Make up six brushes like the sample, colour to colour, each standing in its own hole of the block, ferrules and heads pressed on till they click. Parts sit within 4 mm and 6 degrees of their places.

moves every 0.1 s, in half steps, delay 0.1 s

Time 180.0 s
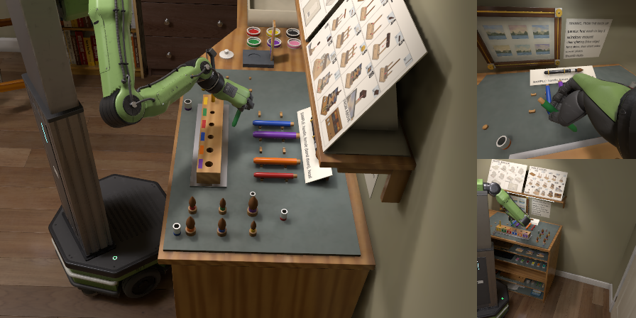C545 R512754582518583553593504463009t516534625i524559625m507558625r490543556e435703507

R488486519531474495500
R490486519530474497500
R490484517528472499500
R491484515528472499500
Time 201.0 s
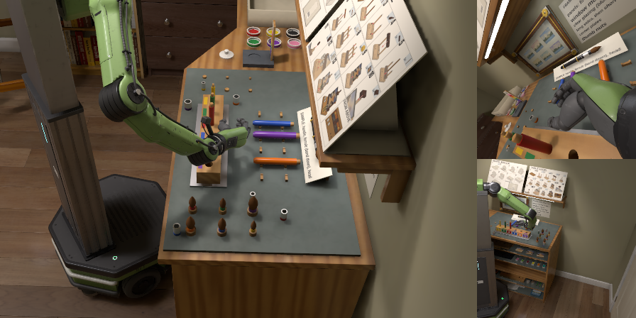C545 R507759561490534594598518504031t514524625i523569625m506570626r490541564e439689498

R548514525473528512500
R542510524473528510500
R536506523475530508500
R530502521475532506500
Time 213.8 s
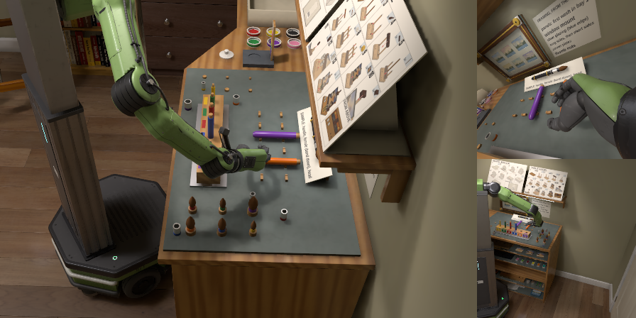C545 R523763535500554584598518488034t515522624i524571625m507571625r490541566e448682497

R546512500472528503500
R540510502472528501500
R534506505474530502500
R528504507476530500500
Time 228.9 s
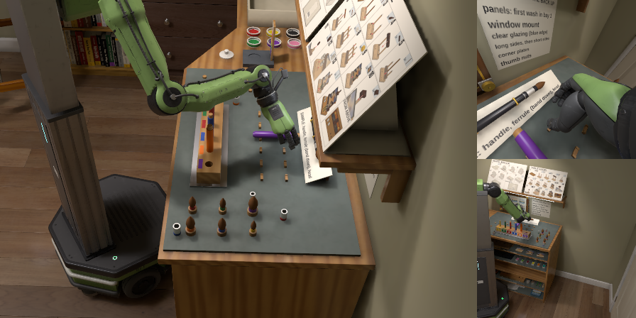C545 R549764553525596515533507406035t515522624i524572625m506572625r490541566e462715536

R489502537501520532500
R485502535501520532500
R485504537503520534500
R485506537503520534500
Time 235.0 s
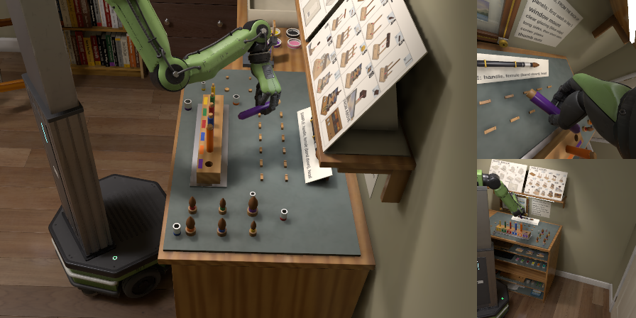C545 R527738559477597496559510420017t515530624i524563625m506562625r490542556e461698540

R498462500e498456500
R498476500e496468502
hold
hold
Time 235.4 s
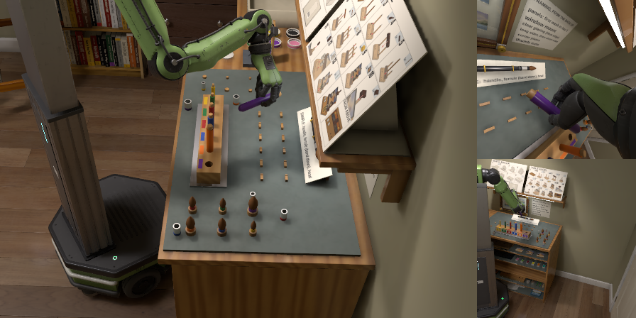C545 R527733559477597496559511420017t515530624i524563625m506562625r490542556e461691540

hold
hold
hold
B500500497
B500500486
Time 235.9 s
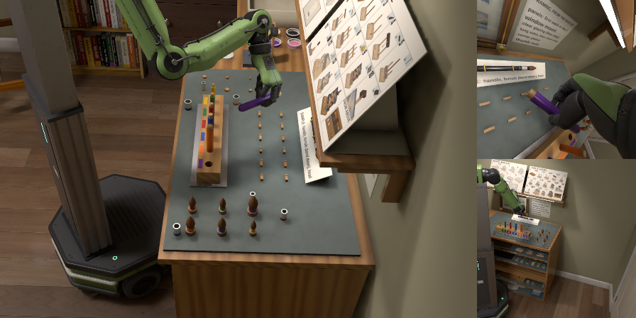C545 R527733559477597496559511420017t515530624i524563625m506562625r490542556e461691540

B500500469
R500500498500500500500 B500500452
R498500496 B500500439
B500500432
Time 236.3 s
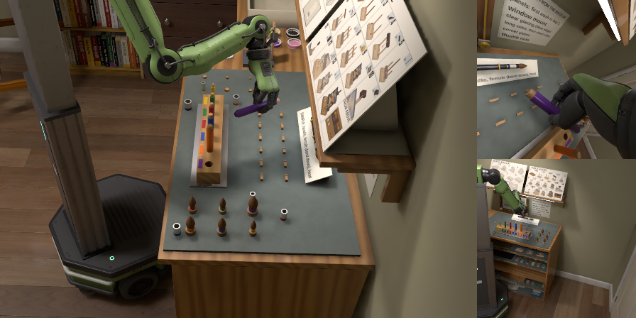C545 R522733545477597498550511414017t515530624i524563625m506562625r490542556e453691531

B500500432
B500500437
B500500447
B500500462
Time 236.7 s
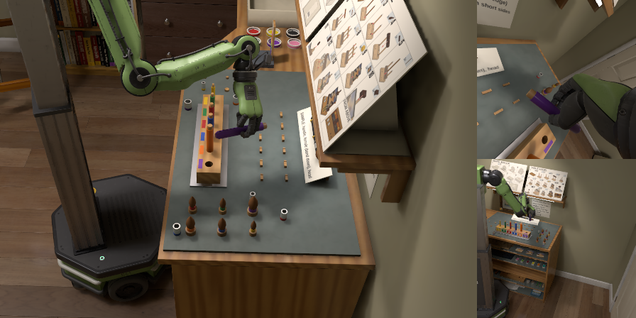C545 R510733520477597503533511406017t515530624i524563625m506562625r490542556e440691520

B500500480
R502498502
hold
hold
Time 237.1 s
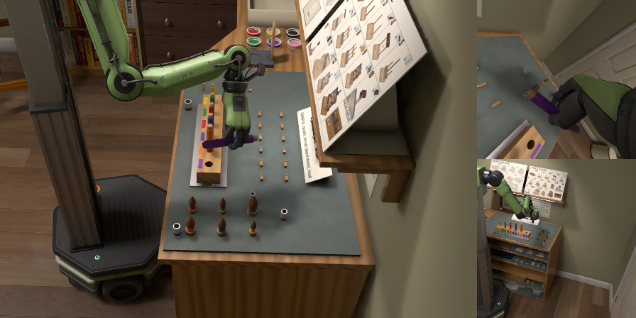C545 R506733513477597504528511405017t515530624i524563625m506562625r490542556e437691518

hold
hold
R500500500500500498500
R497506508501496490500
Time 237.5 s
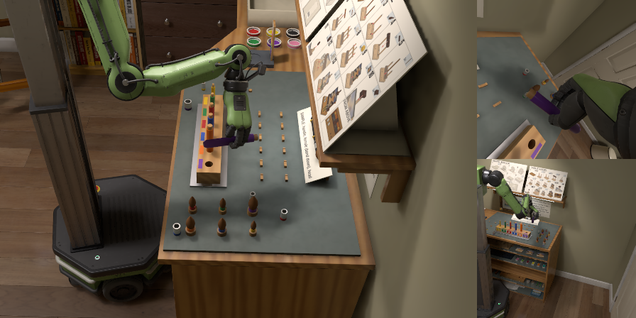C545 R506733513477597504528511405017t515530624i524563625m506562625r490542556e438691518

R495512516502490480500
R490516521505486470500
R488516521507486467500
R488516521509486465500
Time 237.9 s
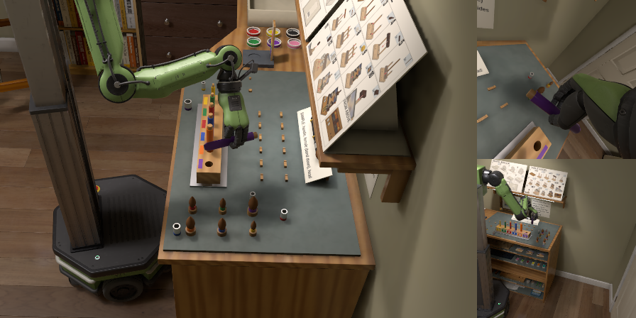C545 R505735517493600505537507407017t515530624i524563625m506562625r490542556e426692514

R490516519511484467500
R490516517513484467500
R491516515515484469500
R491514513517482469500
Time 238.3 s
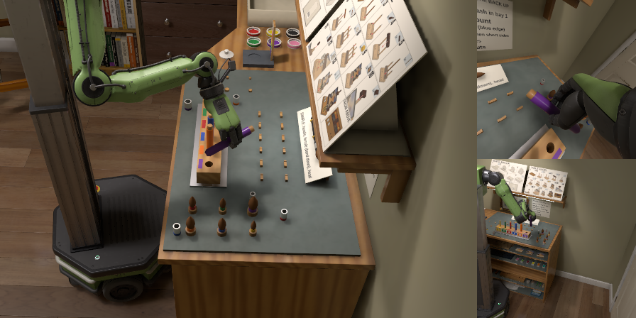C545 R504739521516598513548504412017t515530624i524562625m506562625r490542556e413688507

R491512513521482472500
R491510511523482474500
R491510507524480476500
R491510505526478476500
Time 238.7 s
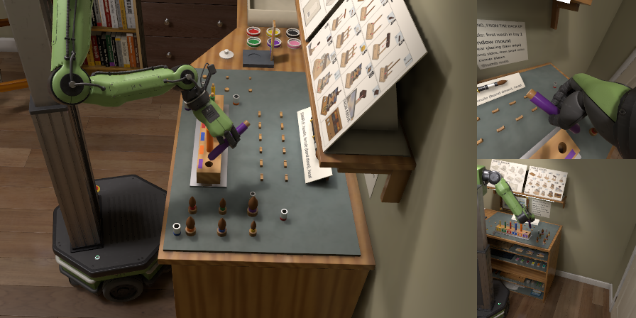C545 R503741524533590530560505420017t515530624i524562625m506562625r490542556e404680499

R494506503526478480500
R494504501528480483500
R494502499528478483500
R494500499528478483500
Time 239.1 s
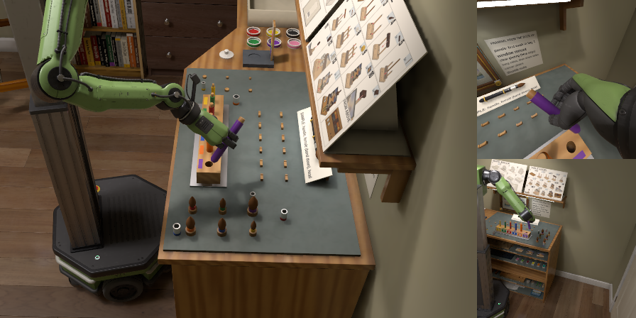C545 R502742525539577551572509431017t515530624i524562625m506562625r490542556e402672492

R492500499528478483500
R490500497530480483500
R486498495530480483500
R482496494528482481500
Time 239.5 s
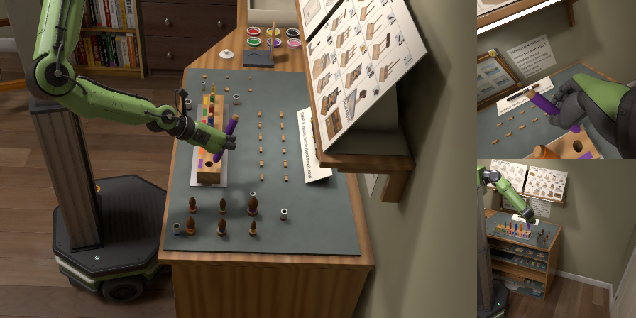C545 R500741525538562569582512444017t515530624i524562625m506562625r490542556e402670491

R477496492528482479500t503516495i499491497m499494498r500501500
R473498491528486477500
R469500491528488475500
R465506491526492474500
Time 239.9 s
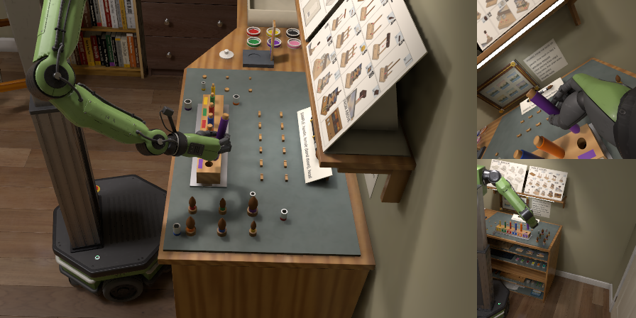C545 R495740523537537585590507458017t515530624i524562625m506562625r490543556e400676495

R465512491524498476500
R472518493518502484500
R484522499509506491500
R494518501
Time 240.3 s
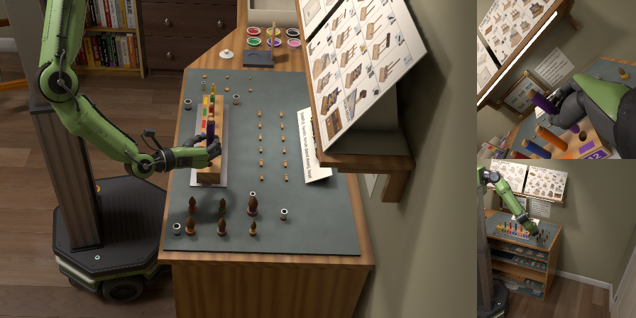C545 R488742522540519590591500459017t515530624i524562625m506562625r490543556e401683502

R498512502500504498500
R500504500500502500500
hold
hold
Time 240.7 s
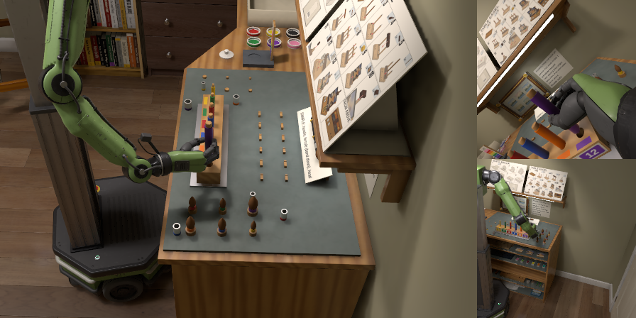C545 R488745522543518589590499457017t515530624i524562625m506562625r490543556e401685504

hold
R500510502500504500500
R500522502500508500500
R498530502500510500500
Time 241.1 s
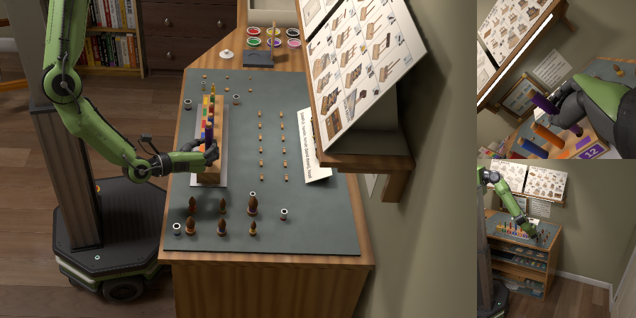C545 R488746522544518588590499455017t515530624i524562625m506562625r490543556e401685505

R498534502498510500500
R498542502498512500500
R498546502500514500500t501516495
R498538502500510502500
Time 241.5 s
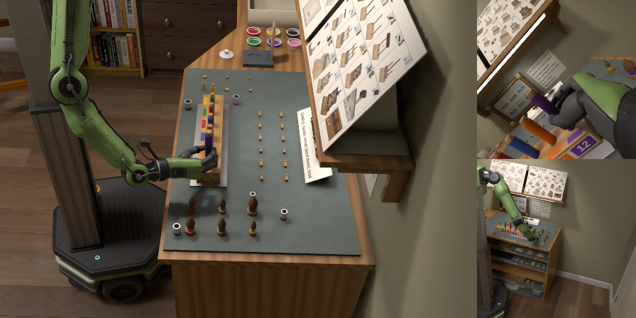C545 R488755522552518584585499447017t515530624i524562625m506562625r490543556e404692513

R500524502500506502500
R500512502500504500500
hold
R500500500
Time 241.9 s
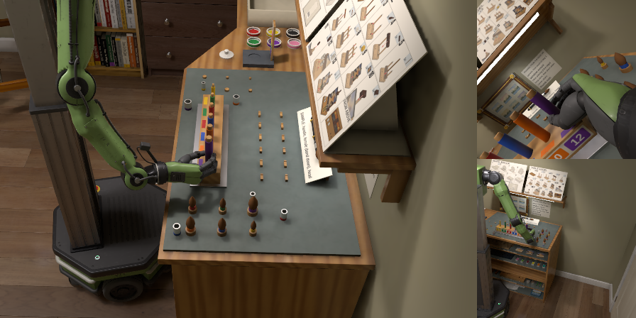C545 R488759522555518582583499445017t515530624i524562625m506562625r490543556e406694516

hold
Rt501512497i499493498m500495498
Rt500504499i500498499m500498499
R496498496500500500500t500499500i500501500m500501500
R488488479500496500500t500498500i500502500m500502500
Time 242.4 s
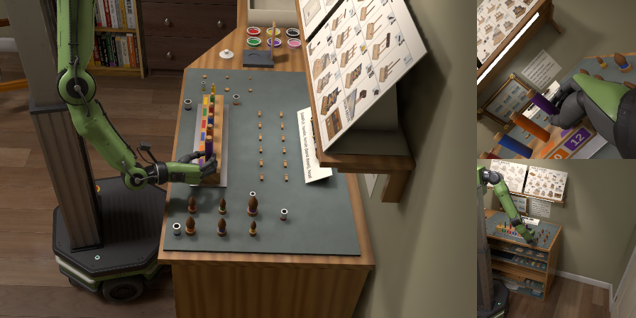C545 R488759522554518582583499445019t515529624i524563625m506562625r490543556e406694515

R479476464502492500500t500497500i500503500m500503500
R482450458502486498500t500494500i500507500m500507500r500499502
R489428465502478498500t500499500i500503500m500504500r500499505
R498412480500472498500r500499505
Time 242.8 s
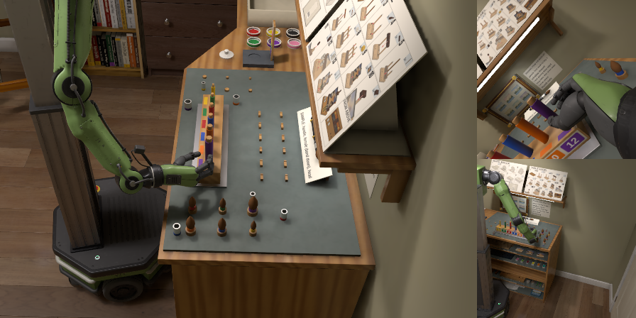C545 R484753516550517585586500449026t515525624i524567625m506566625r490543556e404690510

R504408496500468500500r500499505
R507408509500466500500r500499505
R509412513500466500500r500498504
R507430513500472500500r500499503
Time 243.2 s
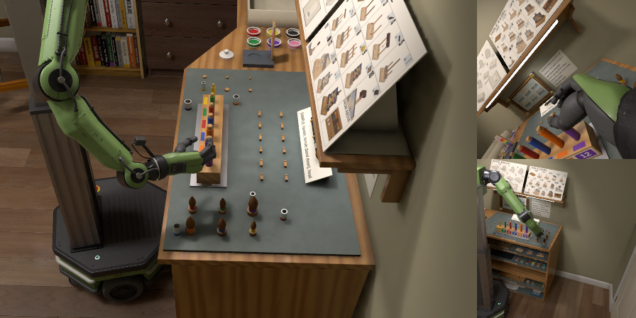C545 R484732515527517595596499473027t515526624i524568625m506568625r490541564e403672492

R505448511500478500500
R501472506
hold
hold
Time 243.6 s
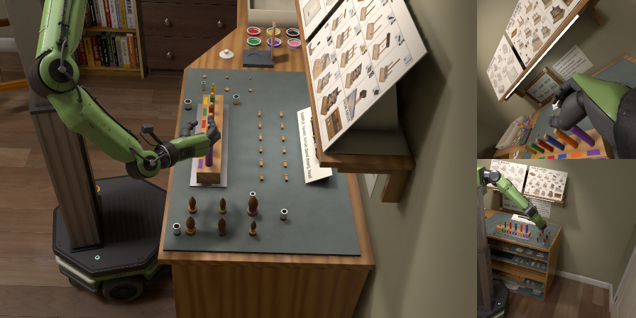C545 R485723517514518597599500486027t515526624i524568625m506568625r490540566e405666487

hold
R500498500500500500500
B500500501
B500500507
B500500516
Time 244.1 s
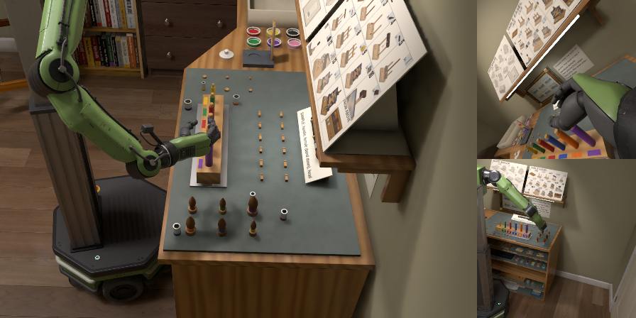C545 R484723517514517597599499486027t515526624i524568625m506568625r490540566e406666487

B500500527
R502500502 B500500537
B500500545
B500500553
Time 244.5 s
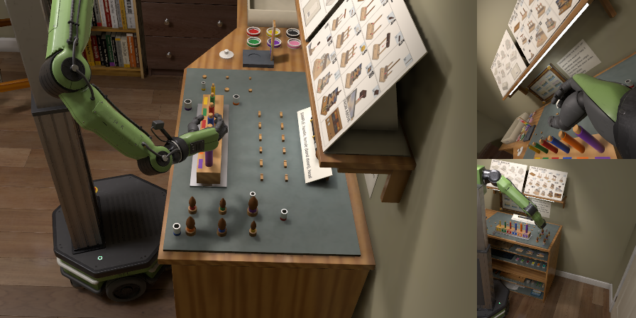C545 R491723525506517598600499494027t515526624i524568625m506568625r490540566e417666490

R500498502 B500500560
B500500567
B500500573
R500500502 B500500578
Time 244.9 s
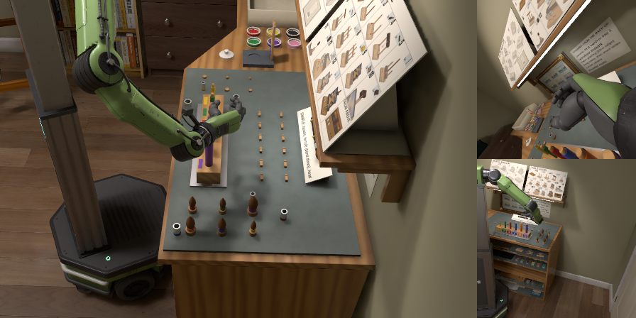C545 R502723546488517598599499513027t515526624i524568625m506568625r490540566e437666498

B500500581
B500500583
R500498502 B500500584
B500500584
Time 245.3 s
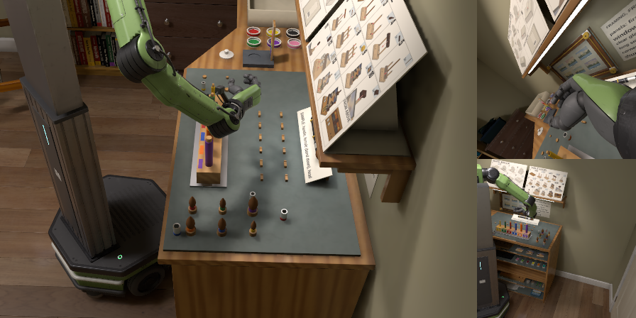C545 R511723575465517592593499536027t515526624i524568625m506568625r490540566e459666513

B500500583
B500500580
B500500576
R498500500 B500500572
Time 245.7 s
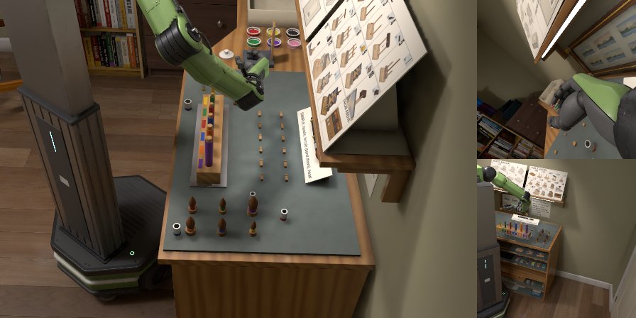C545 R512723605444517581582500557027t515526624i524568625m506568625r490540566e476666532

B500500566
B500500558
B500500551
R500500498 B500500543
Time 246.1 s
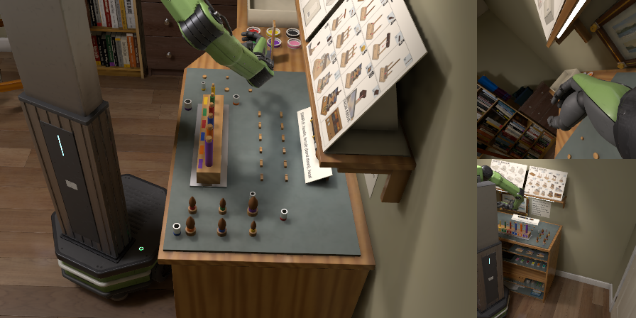C545 R508723629430517569570500571027t515526624i524568625m506568625r490540566e486666549

B500500534
R500500498 B500500524
B500500514
R500500498
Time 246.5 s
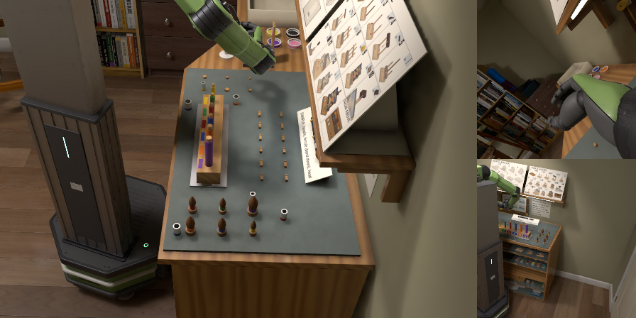C545 R505723640424517563563500577027t515526624i524568625m506568625r490540566e489666557

hold
R500500498
hold
hold
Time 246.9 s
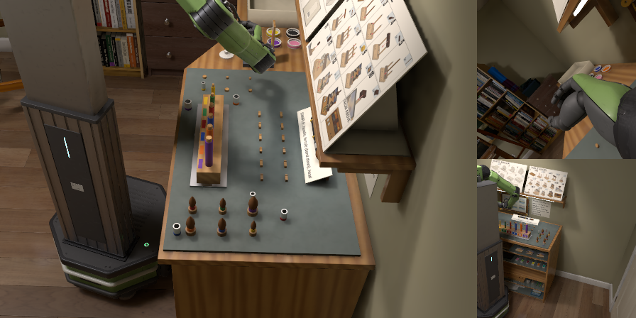C545 R505723640424517562563499578027t515526624i524568625m506568625r490540566e489666557

R490510499495500489500
R482522496490500481500
R476532496484498472500
R472536495481498468500
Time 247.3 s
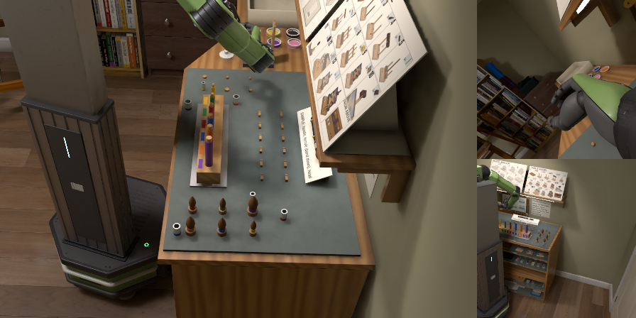C545 R503727639426527561563498578027t515526624i524568625m506568625r490540566e489664555

R470538495481498466500
R470540495481498466500
R470538495481498468500
R470536495481498468500
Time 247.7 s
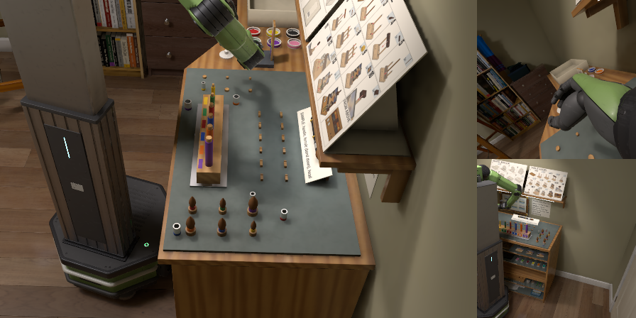C545 R497736638434552554561494579027t515526624i524568625m506568625r490540566e489660551

R470536495481498466500
R470534495481498466500
R471532493481498468500
R471532493481500468500
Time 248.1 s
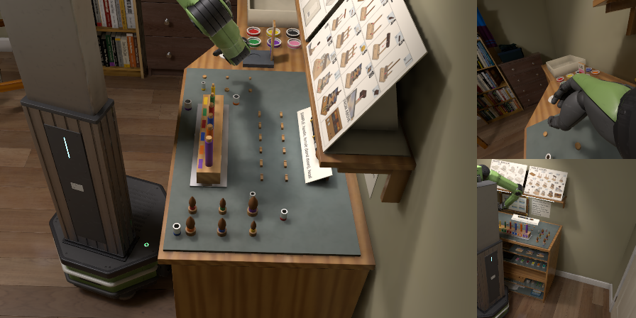C545 R491744637449573545558491581027t515526624i524568625m506568625r490540566e487660548

R471530493481500468500
R471528491481500468500
R473526491479498468500
R473526491479498468500
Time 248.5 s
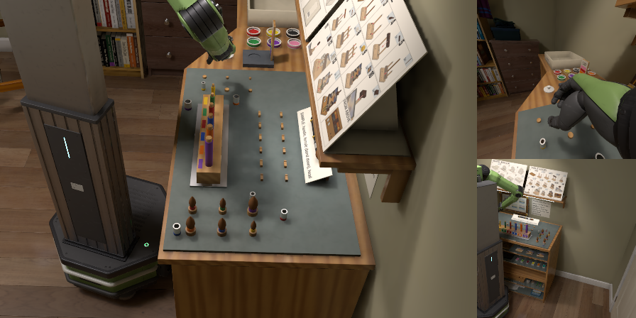C545 R486751635468589533556490582027t515526624i524568625m506568625r490540566e480664544

R472528493479498468500
R474532494477496470500
R476536494475496472500
R476540496474494475500
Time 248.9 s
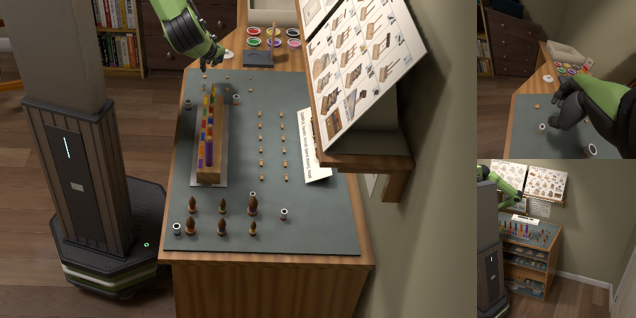C545 R481758633488598517552492585027t515526624i524568625m506568625r490540566e467674543

R480540498478494482500
R486538499483496488500
R492530499489498493500
R496518500
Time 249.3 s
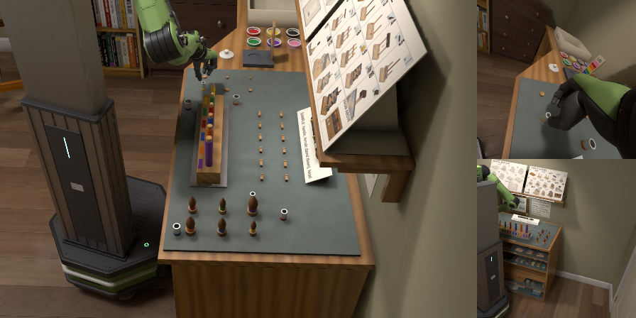C545 R478766632499600502549499587027t515526624i524568625m506568625r490540566e456682547

R498508500
R500502500500500500500
hold
hold
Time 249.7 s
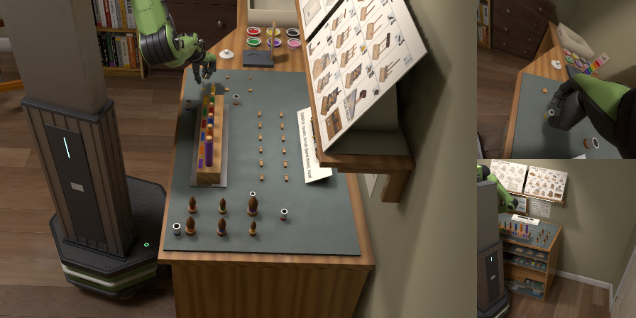C545 R478768632500600500548500588027t515526624i524568625m506568625r490540566e455683547

R500514500500502500500
R502530500500504502500t500502500i500498500m500497500
R502530500t500503500i499499500m500498500
R500522500t500502500i500498500m500498500
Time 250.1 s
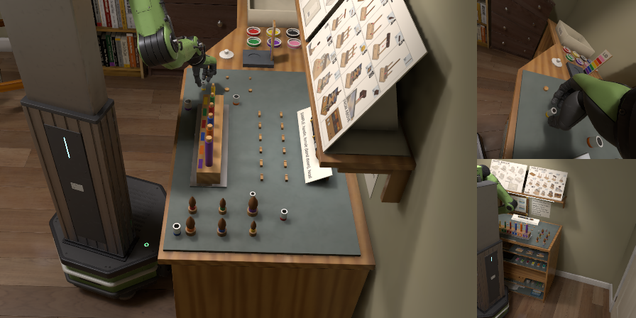C545 R478773632500600500550500587023t515528624i524566625m506566625r490540566e453685549

R500510500500500500500t500503500i499499500m500499500
R500504500t500500501i500499500
Rt500503500i500499500m500498500
Ri500497500m500496500
Rt500505500i500496500m500495500
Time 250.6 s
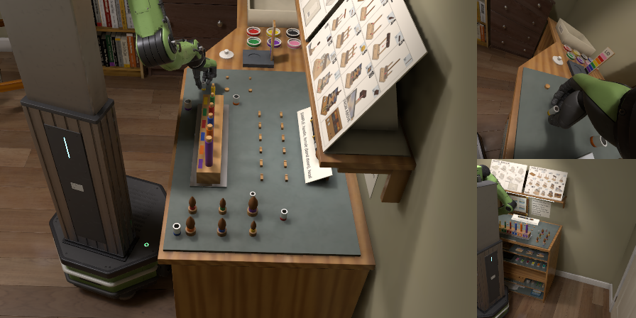C545 R478774632500600500550500587019t515530624i524565625m506564625r490540566e453686550

Ri500496500m500495500
Rt500504500i500496500m500495500
Rt500505500i500496500m500495500
Ri500496500
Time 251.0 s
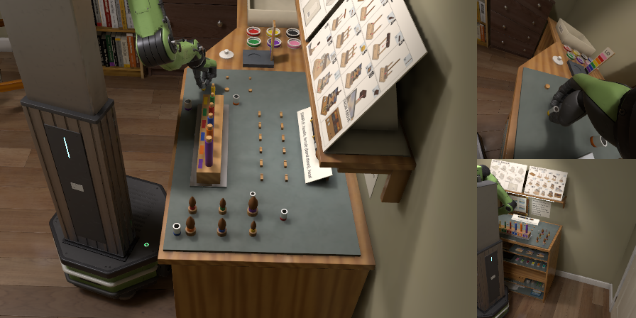C545 R478774632500600500550500587009t516535625i524560625m506558625r490540566e453686550

Rt500502499i500499500m500499499
Rt500507497i499498499m500497498r500500499
Rt501512495i499496498m500495497r500500497
Rt501512496i499495498
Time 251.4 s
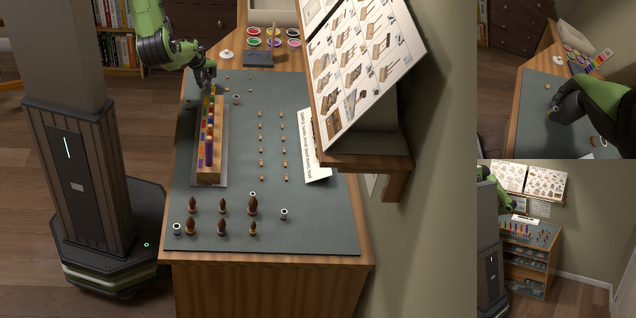C545 R478774632500600500550500587007t516536624i524559625m506557625r490540565e453686550

Ri499494498m500494498r500500497
Ri499493498r500500497
Rt500510497
Rr500500497
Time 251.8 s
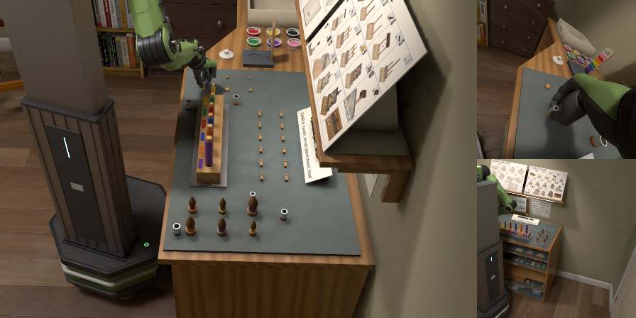C545 R478774632500600500550500587005t516538624i524559625m506557625r490540562e453686550

hold
R500494500r500501497
R500472500500502502500
R502448498498504504500
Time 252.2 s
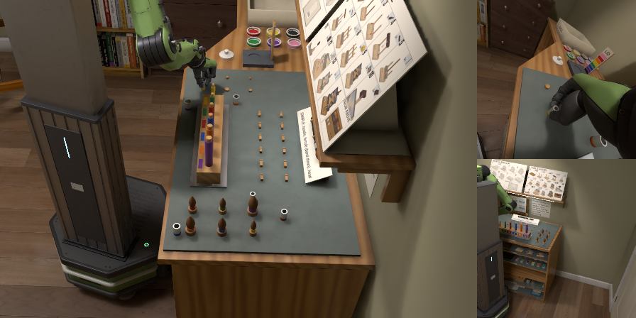C545 R478773632500600500550500587005t516537624i524558625m506556625r490541558e454685549

R509438493495516508500r500501498
R515440487493528509500
R517450486491534511500
R515458485491536509500
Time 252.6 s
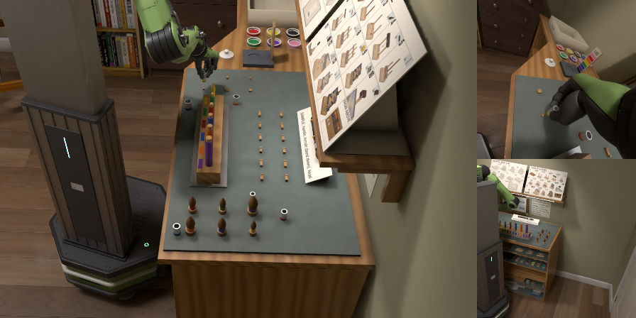C545 R480761630494600497562506579005t516537624i524558625m506556625r490542556e463678545

R514466483493538507500
R512468481493538505500
R512470481493538505500
R512472481494538503500
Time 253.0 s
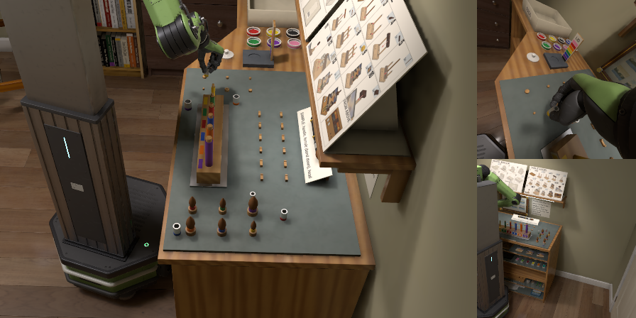C545 R483753626487599495580514558005t516537624i524558625m506556625r490542556e469673545

R510474479496538502500
R508474479496540500500
R508474477496540500500
R508476477496538498500
